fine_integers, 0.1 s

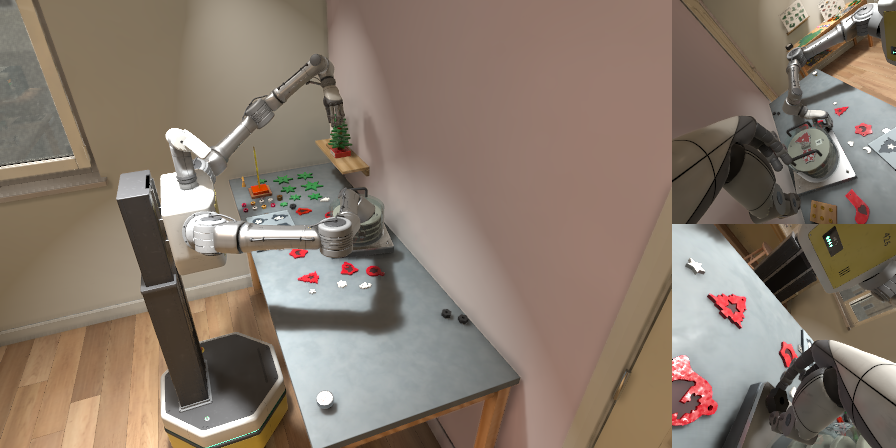R 564 -38 860, 13 35 -93, -94 35 0, 12, tips 15 31 133, 23 71 135, 6 47 77, -11 44 69. L 687 307 1257, 1 0 -100, -4 100 0, 38, tips 14 -24 134, 25 -78 136, 7 -78 136, -11 -78 131. Base. Camera 103 -1409 1845, 27 81 -52, 94 -34 -3
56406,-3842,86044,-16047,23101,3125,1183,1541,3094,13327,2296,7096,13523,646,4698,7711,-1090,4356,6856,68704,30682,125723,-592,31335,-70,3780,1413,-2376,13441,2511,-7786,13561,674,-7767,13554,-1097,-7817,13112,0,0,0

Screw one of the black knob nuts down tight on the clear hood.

56385,-3907,86002,-15872,23182,3038,0,2020,6987,11515,2441,3134,11450,647,4698,7428,-1091,4361,6562,68700,30678,125735,-593,31333,-74,3797,1443,-2427,13384,2514,-7789,13559,671,-7724,13545,-1094,-7751,13108,5,-7,-4
